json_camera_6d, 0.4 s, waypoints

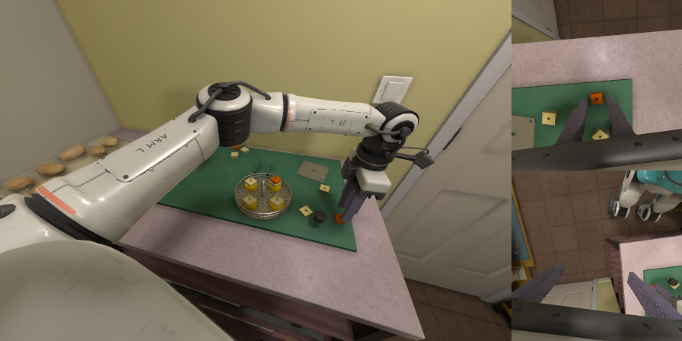R 428 107 136, 0 78 63, -85 -33 41, 128. L 249 112 478, 0 78 63, -20 62 -76, 37. Base. Head 32 39. Camera 432, 0 -78 -63
{"right": {"position": [0.428, 0.107, 0.136], "rotation": [-0.522, 0.536, -0.663, -0.853, -0.328, 0.407], "gripper": 0.128}, "left": {"position": [0.249, 0.112, 0.478], "rotation": [0.980, 0.126, -0.156, -0.201, 0.615, -0.762], "gripper": 0.037}, "base": [0.000, 0.000, 0.000], "head": [0.550, 0.682]}

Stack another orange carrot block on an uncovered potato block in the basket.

{"right": {"position": [0.428, 0.107, 0.137], "rotation": [-0.522, 0.536, -0.663, -0.853, -0.327, 0.407], "gripper": 0.128}, "left": {"position": [0.248, 0.136, 0.498], "rotation": [0.980, 0.126, -0.156, -0.201, 0.622, -0.757], "gripper": 0.037}, "base": [0.000, 0.000, 0.000], "head": [0.550, 0.682]}
